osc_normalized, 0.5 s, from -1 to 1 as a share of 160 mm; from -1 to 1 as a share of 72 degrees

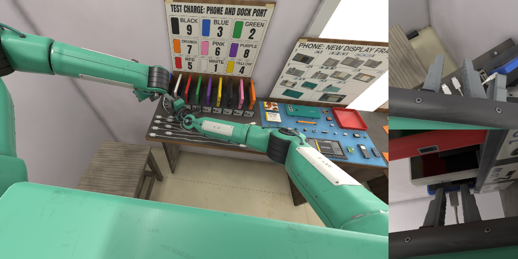R 705 229 81, 68 73 0, 0 0 -100, 22. L 617 295 176, 45 54 -71, 77 -64 0, 27. Base. Camera 129 12 632, 58 8 -81, 14 -99 0

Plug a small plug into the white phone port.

[-0.095, -0.105, 0.033, 0.000, -0.003, 0.031, 0.61, 0.000, 0.000, 0.000, 0.000, 0.000, 0.000, 0.52, 0.000, 0.000, 0.000]
